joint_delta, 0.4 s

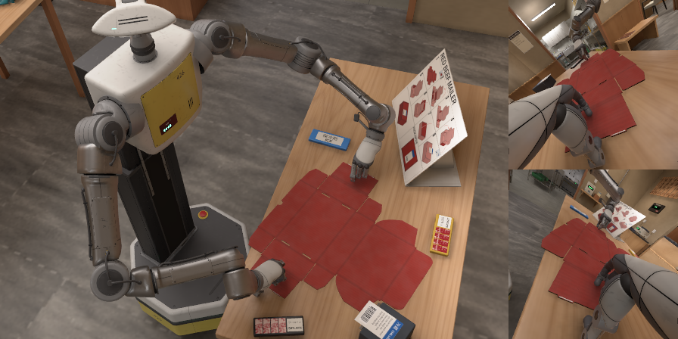R joints 30 46 -53 102 76 -45 -36, 542 -137 8, 1 13 -99, 22 97 13, 40, tips 13 7 121, 16 81 123, 7 47 80, -11 44 71. L joints 26 53 -32 76 105 -69 -80, 565 379 7, -1 -13 -99, -13 98 -13, 27, tips 15 -21 122, 17 -81 123, 7 -47 80, -11 -44 71. Torso joints 823. Base. Camera 1036 -785 1592, -39 49 -78, 82 57 -5

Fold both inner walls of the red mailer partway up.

R504488497506483499521481t501511503i500500500m500500500r500500500 L506505487518506512515503t499503501i500500500r500500500 T499 B500500500
